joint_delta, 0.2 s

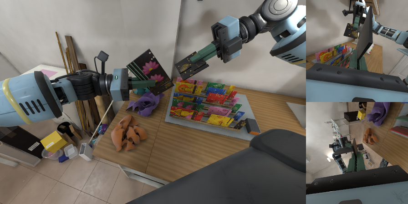R joints 114 76 -67 107 136 -69 43, 468 -273 331, 17 82 -55, -11 -54 -83, 3. L joints 119 22 -101 91 14 34 -106, 477 -126 278, -21 -98 -4, -98 21 0, 3. Torso joints 403. Base. Camera 190 -27 507, 64 -23 -73, -34 -94 0

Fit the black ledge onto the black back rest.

R494491498512489519509497 L500500500501500499500497 B500500500
